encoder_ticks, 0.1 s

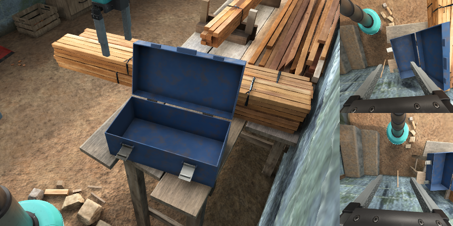R joints 126 11 -100 75 -55 96 -117, 400 18 517, 0 0 -100, 0 100 0, 80. L joints 143 65 -130 83 109 -102 13, 382 403 470, 0 0 -100, 0 100 0, 80. Torso joints 341. Camera 817 -65 831, -37 61 -70, 86 51 -1
3478,2174,907,2906,1417,3145,718,80,3673,2789,567,2997,3285,893,2193,80,341

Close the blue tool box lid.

3480,2174,908,2904,1418,3146,717,80,3675,2788,566,2995,3286,892,2192,80,316
